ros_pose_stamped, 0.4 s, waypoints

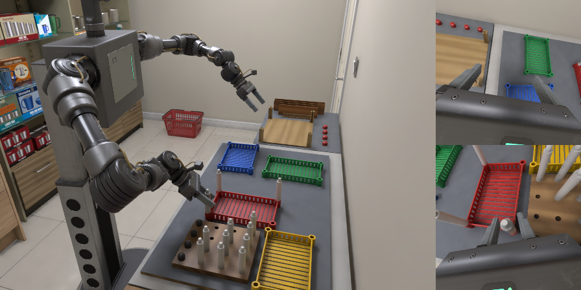R 472 -184 94, 70 13 -71, 18 -98 0, 38. L 614 400 244, 68 -18 -71, -26 -97 0, 110. Base. Camera 636 -1120 781, -13 89 -45, 99 14 -1
right_pose: {position: {x: 0.4717, y: -0.1836, z: 0.0942}, orientation: {x: -0.920, y: -0.086, z: -0.382, w: 0.035}}
right_gripper: {position: 0.0382}
left_pose: {position: {x: 0.6137, y: 0.3997, z: 0.2439}, orientation: {x: 0.916, y: -0.119, z: 0.379, w: 0.049}}
left_gripper: {position: 0.1100}
base: {forward: 0.0000, left: 0.0000, turn_left: 0.000}

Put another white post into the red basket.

right_pose: {position: {x: 0.4620, y: -0.1848, z: 0.1215}, orientation: {x: -0.919, y: -0.096, z: -0.381, w: 0.040}}
left_pose: {position: {x: 0.6136, y: 0.3997, z: 0.2436}, orientation: {x: 0.916, y: -0.119, z: 0.379, w: 0.049}}
